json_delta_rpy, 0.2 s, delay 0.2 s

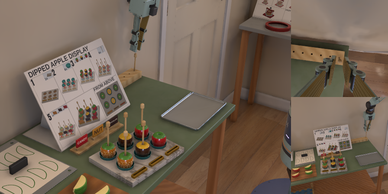R 828 -202 159, 16 -5 -98, -50 -87 -4, 22. Base. Camera 687 1727 918, 4 -88 -47, -100 -6 3

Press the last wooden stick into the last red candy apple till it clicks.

{"arm": {"position": {"x": -0.3, "y": 0.1, "z": -14.1}}}
